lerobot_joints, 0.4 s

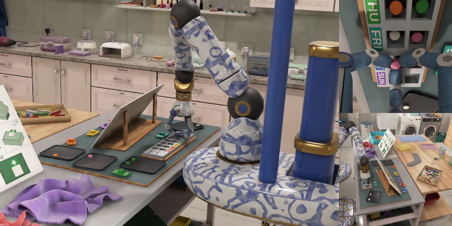R joints -7 36 -52 124 44 42 -46, 357 -220 27, 0 1 -100, 87 -50 -1, 12, tips 0 -14 131, 12 7 131, -12 7 131. Torso joints 484. Base. Camera -312 1440 608, 39 -88 -26, -91 -41 4
{"j1.pos": -6.6, "j2.pos": 35.8, "j3.pos": -52.0, "j4.pos": 124.1, "j5.pos": 44.4, "j6.pos": 41.9, "j7.pos": -45.9, "grip.pos": 8, "thumb_x.pos": 0.0, "thumb_y.pos": -14.4, "thumb_z.pos": 131.4, "index_x.pos": 12.3, "index_y.pos": 7.1, "index_z.pos": 131.3, "middle_x.pos": -11.5, "middle_y.pos": 6.8, "middle_z.pos": 131.1, "t1.pos": 484.4, "forward.pos": 0.0, "left.pos": 0.0, "turn_left.pos": 0.0}

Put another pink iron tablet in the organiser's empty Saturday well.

{"j1.pos": -6.6, "j2.pos": 35.9, "j3.pos": -51.9, "j4.pos": 124.1, "j5.pos": 44.6, "j6.pos": 41.8, "j7.pos": -45.9, "grip.pos": 16, "thumb_x.pos": 0.0, "thumb_y.pos": -19.1, "thumb_z.pos": 131.3, "index_x.pos": 16.0, "index_y.pos": 9.3, "index_z.pos": 131.2, "middle_x.pos": -15.5, "middle_y.pos": 9.1, "middle_z.pos": 131.0, "t1.pos": 484.1, "forward.pos": -0.1, "left.pos": 0.0, "turn_left.pos": 0.0}
